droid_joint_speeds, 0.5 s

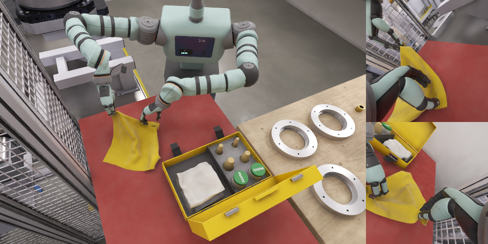R joints 92 95 -70 115 -114 70 -162, 524 -312 133, 0 0 -100, 98 17 0, 0, tips 14 32 106, 17 43 105, 7 43 106. L joints 104 21 -79 81 101 -57 30, 486 -172 41, 0 0 -100, -34 94 0, 38, tips 13 -14 104, 18 -64 105, 3 -64 105. Torso joints 195. Base. Camera 1039 -32 792, -59 0 -81, -5 100 3

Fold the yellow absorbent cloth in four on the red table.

[0.00, 0.00, 0.00, 0.00, 0.00, 0.00, 0.00, 1.00, 0.000, 0.000, 0.000, 0.000, 0.000, 0.000, 0.000, 0.000, 0.000, -0.05, -0.02, -0.02, -0.01, -0.06, 0.04, -0.01, 0.53, 0.000, 0.000, 0.000, 0.000, 0.000, 0.000, 0.000, 0.000, 0.000, 0.000, 0.000, 0.000, 0.000]
